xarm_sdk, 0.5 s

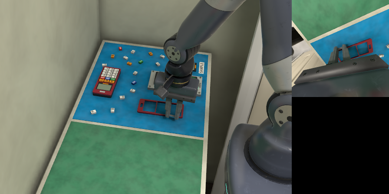R 324 -140 28, 1 0 -100, 99 -11 1, 15. Base. Camera 318 643 772, 8 -74 -66, -99 -15 5
arm.set_servo_cartesian([324.0, -140.4, 28.4, 179.5, 0.1, 84.0])
arm.set_gripper_position(117)
base.move(0.0, 0.0, 0.0)

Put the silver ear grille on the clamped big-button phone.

arm.set_servo_cartesian([359.0, -237.1, 50.7, 179.7, 0.0, 34.4])
arm.set_gripper_position(97)
